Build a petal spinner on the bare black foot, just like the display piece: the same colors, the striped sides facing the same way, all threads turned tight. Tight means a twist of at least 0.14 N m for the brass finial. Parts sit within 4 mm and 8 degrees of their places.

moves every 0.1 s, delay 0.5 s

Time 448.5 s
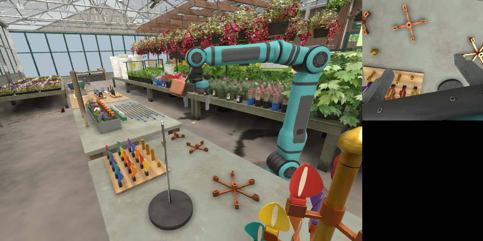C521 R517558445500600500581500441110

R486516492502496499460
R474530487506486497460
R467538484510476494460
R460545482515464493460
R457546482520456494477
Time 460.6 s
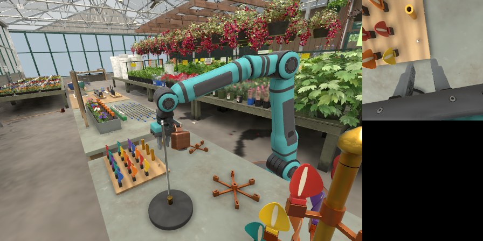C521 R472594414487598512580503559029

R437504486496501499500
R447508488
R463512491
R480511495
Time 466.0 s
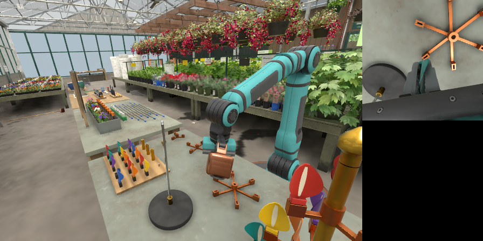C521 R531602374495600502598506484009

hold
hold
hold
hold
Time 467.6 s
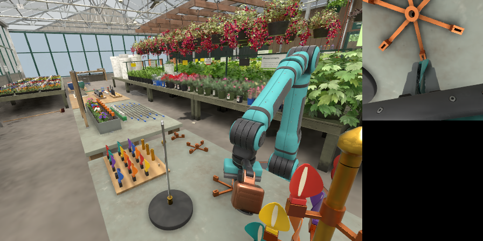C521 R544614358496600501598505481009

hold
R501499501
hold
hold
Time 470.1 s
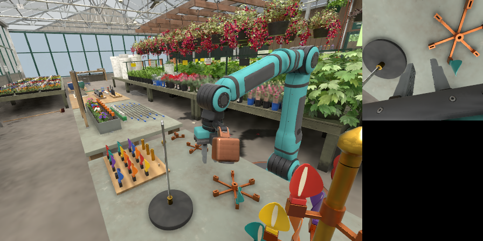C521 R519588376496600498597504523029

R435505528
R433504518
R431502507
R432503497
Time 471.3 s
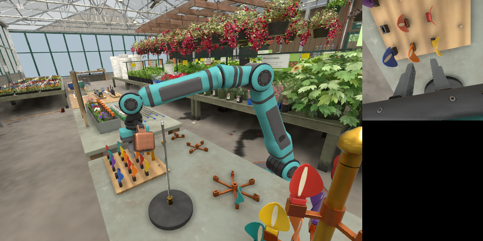C521 R446595398497600497585504553029

hold
hold
R502498500
hold
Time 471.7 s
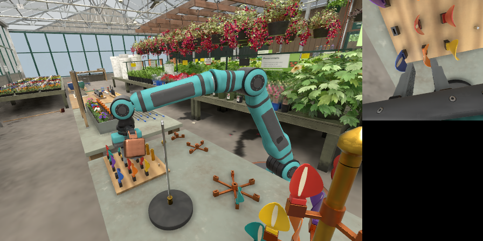C521 R441598397496600497585505553029

hold
R502506500
R503515500500499500500
R503526500
R502531500
R502531501
R501527501
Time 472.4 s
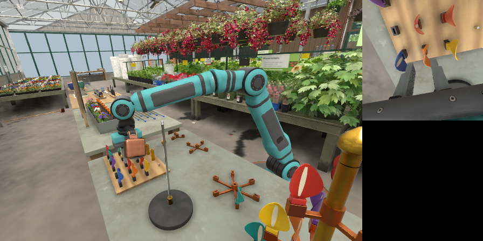C521 R441599397496600497585505553029

R501520500
R501513500
R501506500
R502501500500500500471
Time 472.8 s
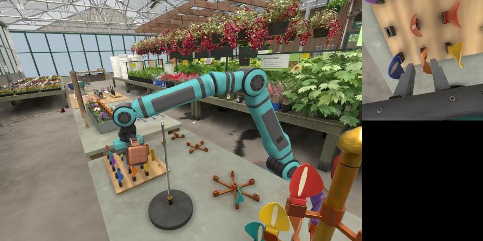C521 R441608397496600497584504554029

hold
R501498500
hold
R501497501
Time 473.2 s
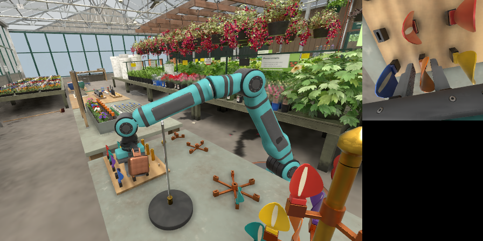C521 R441617397496600497584505554029

R501491500
R502482500
R503470501500501501500
R507460502500502501500
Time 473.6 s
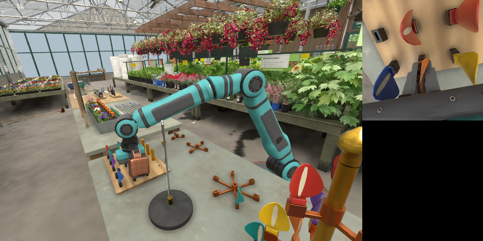C521 R441617397496600497584504554009

R518453505500506500500
R532452508500511500500
R548460511500519500500
R558470514500526500500
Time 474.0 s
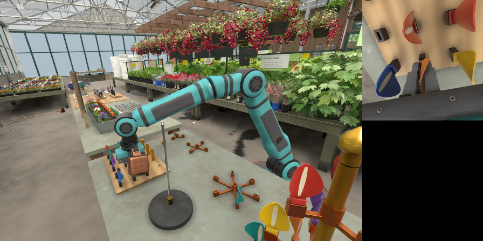C521 R441615397496600497584504554009

R564482515500532500500
R566489516500536500500
R568495516500537499500
R568497515500537499500
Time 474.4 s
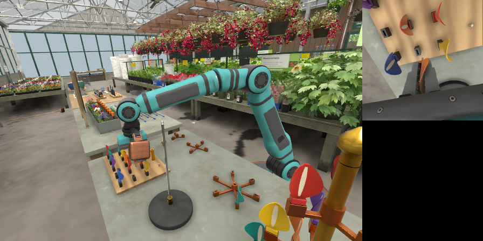C521 R447599398496600498588505547009

R568500511500537500500
R568502505500538500500
R567505495500538500500
R564508484500538500500
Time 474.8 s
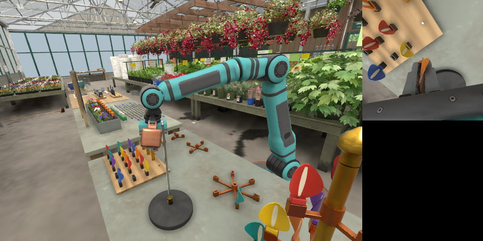C521 R470591405495600500599505509009

R555512469500537500500
R545516457500536500500
R533519446499533499500
R524520441499528499500
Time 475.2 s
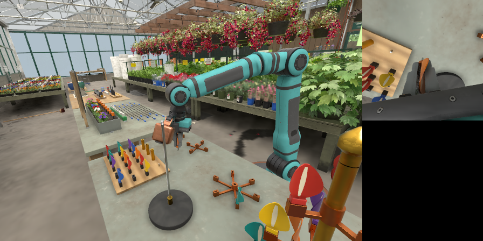C521 R495591410495600502592505461009

R518521441499521500500
R515523445499514500500
R512523458499508500500
R508521473
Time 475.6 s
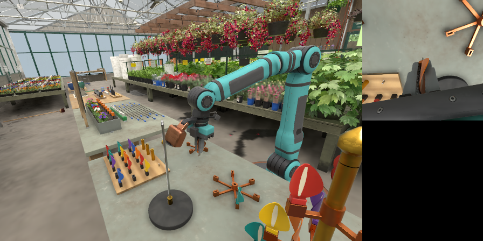C521 R517596401496600504562506422009

R504513488
R502505496
hold
R500499500
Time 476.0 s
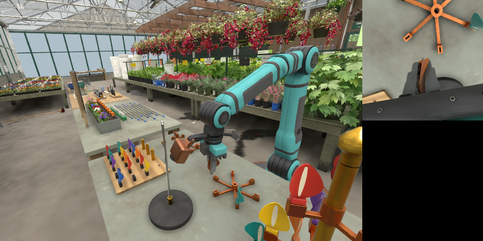C521 R525605379498600505535506407009

hold
hold
hold
R500499501
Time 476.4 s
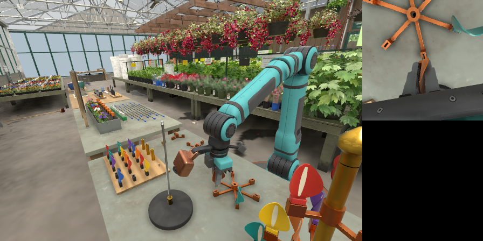C521 R528611372499600505533505406009

hold
hold
hold
R501504500
R501509500
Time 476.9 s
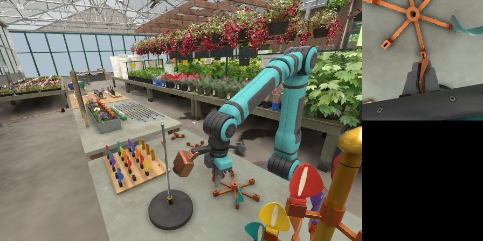C521 R528611372499600504533505406009

R501513500
R501512500
R501511501
R501511501
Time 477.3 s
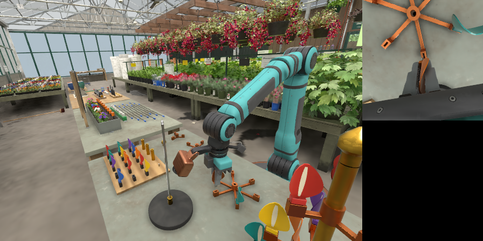C521 R527611372499600504533505406009

R501510500
R501509500
R501505500
hold
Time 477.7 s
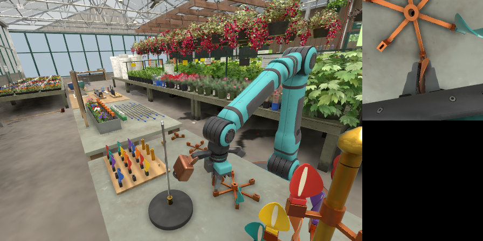C521 R527616372499600505533505406009

hold
hold
R501499501500499500517
hold
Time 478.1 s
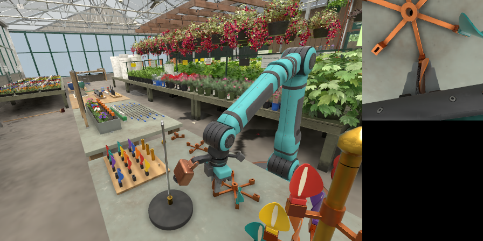C521 R527620372499600505533505406009

hold
R501499500
R501493500
R501482500
R501468500
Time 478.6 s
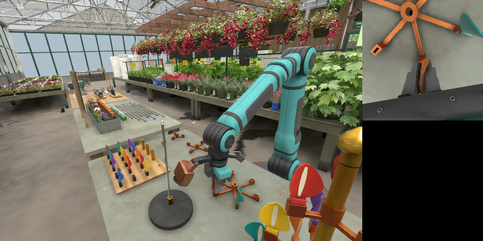C521 R527620372499600505533505406021

R501456501
R496452508500503500500
R487452519500507500500
R477460534499515500503
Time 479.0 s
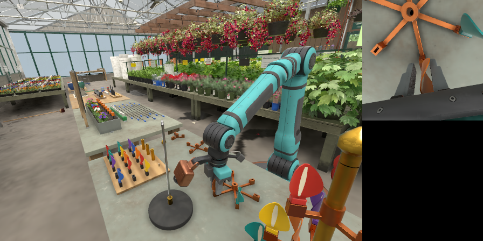C521 R527620373499600505534505406026

R469471548498524500500
R463482556498532500500
R460490559498537500500
R459496560498539501500
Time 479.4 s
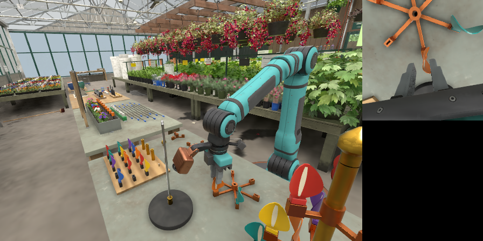C521 R527606373499600504533505406026

R459498560498540501500
R457500559498540501500
R452500555498540502500
R447500551499538502500
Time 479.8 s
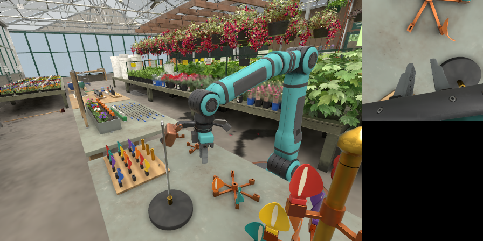C521 R515594389500600502505502400029

R443500545500534502500
R438500538500526502500
R434500530500517502500
R431500521
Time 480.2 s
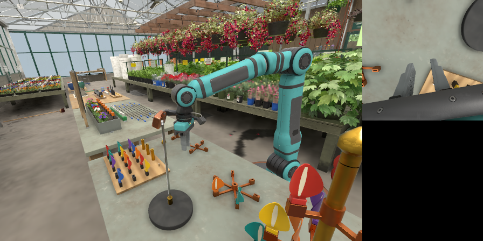C521 R498593410500600498454498411029

R428501514501503501500
R427500507
R427500502
R427500499
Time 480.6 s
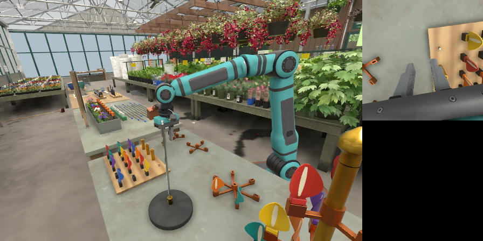C521 R476593427497600497420496440029

R427500498
R428502498
R431504497
R441509497
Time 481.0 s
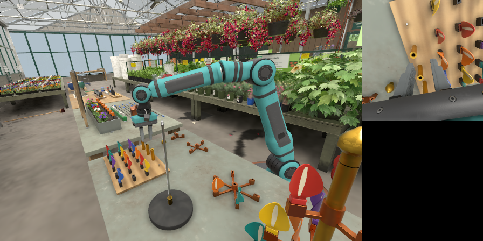C521 R449593433496600498416496446029

R458513498
R476513499
hold
hold
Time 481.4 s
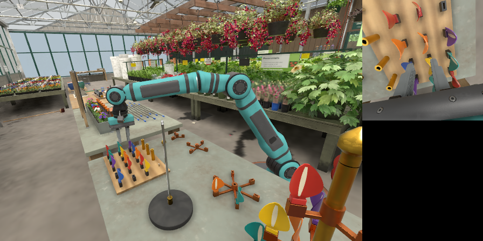C521 R421593431496600498416496446029

hold
hold
hold
R501507499
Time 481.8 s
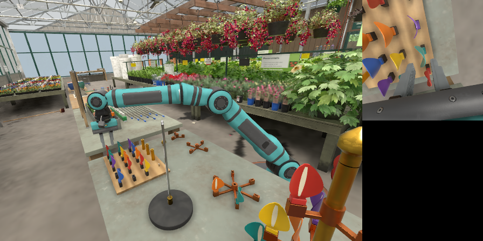C521 R403598430496600498416496446029

R501515499500499500500
R501526499
R501531500
R502531500
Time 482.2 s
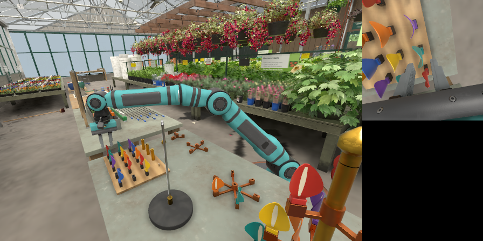C521 R402598430496600498416495446029

R502526500
R502519500
R501514500
R501507500
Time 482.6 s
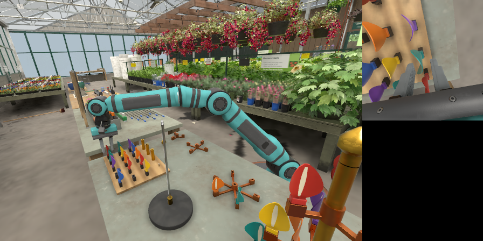C521 R402606429496600498416495445029

R501502500500500500471
hold
hold
hold
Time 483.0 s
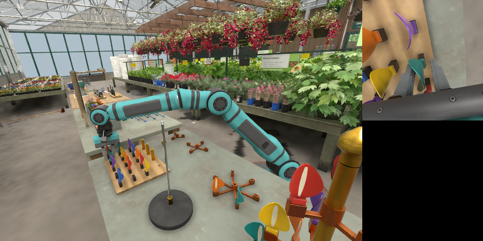C521 R402616429496600498416495445029

R501496500
R501490500
R501481500
R502468500
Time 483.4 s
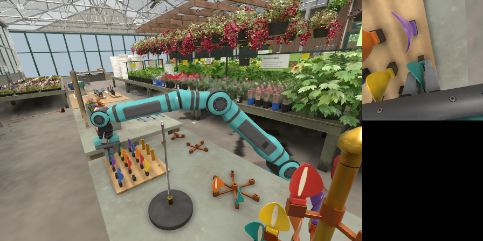C521 R402618429496600498416496445009

R505456499
R514446497500498500500
R524443493500495500500
R540451489500492500500
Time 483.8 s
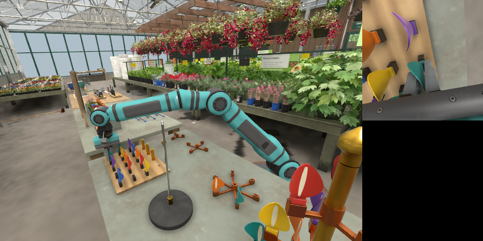C521 R402616429496600498416496445009

R553462485499490500500
R563479482499488500500
R567491480500485500500
R568502479500482500500
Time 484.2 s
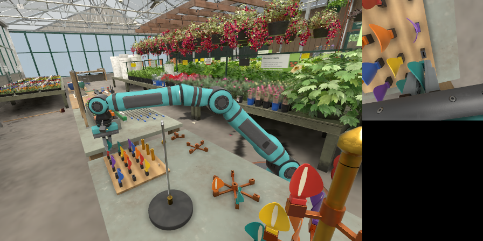C521 R405599429496600498417496444009

R568507480500481500500
R568509480500481500500
R569509480500481500500
R569509480500481499500
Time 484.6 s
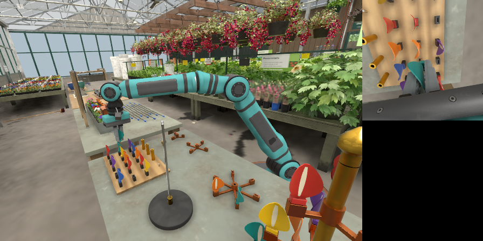C521 R425587424496600497426495433009

R569510480500481499500
R568511480500480500500
R568510479499480500500
R568510480499481500500
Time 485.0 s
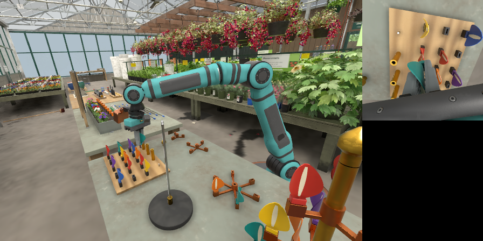C521 R451591417497600496445495417009

R568510480500481499500
R568510480500481499500
R568510480500480499500
R568510480499481500500
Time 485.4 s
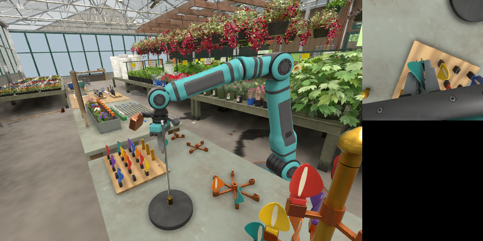C521 R477595410498600496469495405009

R568510480499481500500
R569510480500482500500
R568510480500484499500
R568510480500487499500
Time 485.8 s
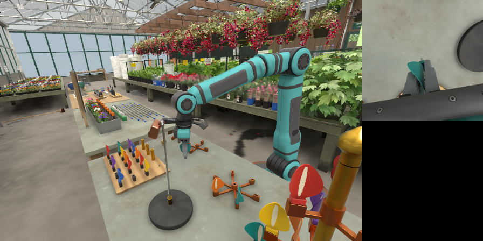C521 R503600403500600496494496400009

R567510480499490499500
R566510480499492500500
R563509481499495500500
R551507485
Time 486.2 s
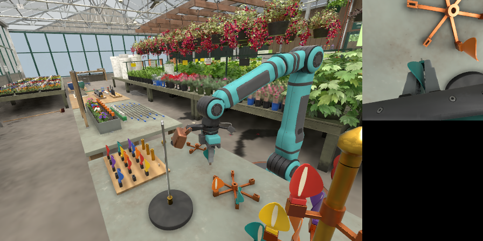C521 R529604396500600496519496402009

R537505489499499499500
R520502494
R508500497
hold
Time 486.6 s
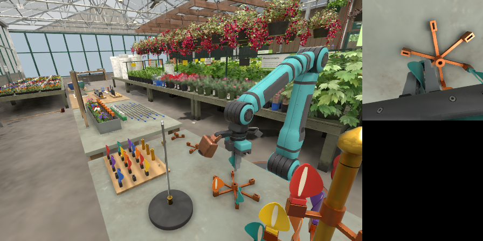C521 R555609390501600496532496405009

hold
hold
R501504500500501500500
R502510499500502500500
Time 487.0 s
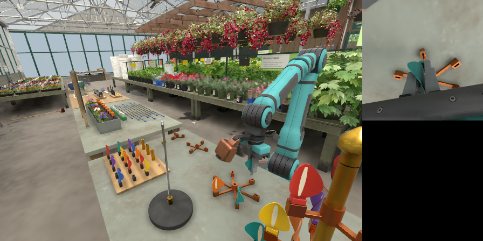C521 R568611387501600495534495406009

R502514499
R501513500
R500511500
R500511500
R500511500
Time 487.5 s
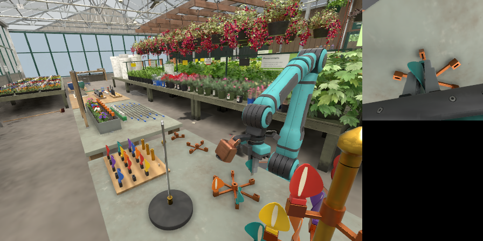C521 R568611386502600495533495406009

R501510501
R501506501
hold
hold
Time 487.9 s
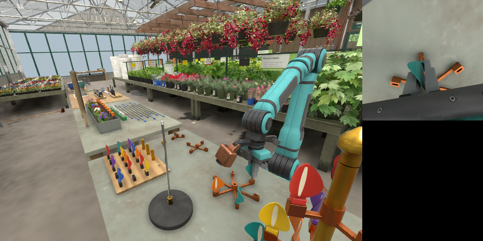C521 R568617386502600495532495405009

R500500500500500500517
hold
hold
R501499501
